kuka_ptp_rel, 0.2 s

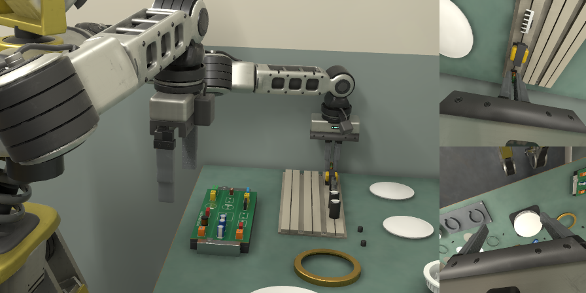R joints 112 45 -86 126 -66 96 -97, 313 -137 1070, 0 0 -100, 0 100 0, 110. L joints 63 50 -50 37 59 -86 77, 502 569 841, -1 10 -99, -100 -8 0, 7. Torso joints 398. Base. Camera 527 -961 1411, -18 93 -33, 98 20 2

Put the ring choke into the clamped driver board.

L: PTP_REL {A1 1.04, A2 1.97, A3 0.64, A4 4.38, A5 -0.04, A6 -3.65, A7 1.67}
L: GRIP(0.0)
